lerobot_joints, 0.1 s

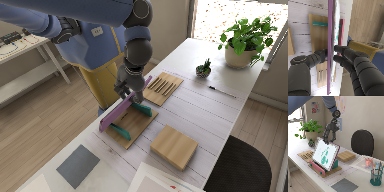R joints 134 33 -135 109 -77 49 -34, 617 -263 243, -42 -3 -91, -90 -6 43, 8, tips 0 -29 176, 15 2 176, -15 2 176. Torso joints 548. Base. Camera 1013 -506 698, -53 45 -72, 73 67 -12
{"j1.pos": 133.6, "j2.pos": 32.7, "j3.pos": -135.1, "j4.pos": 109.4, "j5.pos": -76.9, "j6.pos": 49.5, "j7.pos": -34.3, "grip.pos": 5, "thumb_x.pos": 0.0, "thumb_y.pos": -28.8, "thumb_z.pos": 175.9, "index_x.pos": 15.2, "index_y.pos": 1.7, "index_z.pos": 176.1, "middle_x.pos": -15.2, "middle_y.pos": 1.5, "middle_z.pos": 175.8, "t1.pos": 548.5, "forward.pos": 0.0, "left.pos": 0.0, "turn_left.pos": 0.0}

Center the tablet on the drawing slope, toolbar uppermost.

{"j1.pos": 130.1, "j2.pos": 29.4, "j3.pos": -137.2, "j4.pos": 104.3, "j5.pos": -77.4, "j6.pos": 50.9, "j7.pos": -37.9, "grip.pos": 0, "thumb_x.pos": 0.0, "thumb_y.pos": -5.3, "thumb_z.pos": 166.9, "index_x.pos": 15.2, "index_y.pos": -16.9, "index_z.pos": 165.5, "middle_x.pos": -15.2, "middle_y.pos": -17.5, "middle_z.pos": 164.7, "t1.pos": 548.5, "forward.pos": 0.0, "left.pos": 0.0, "turn_left.pos": 0.0}
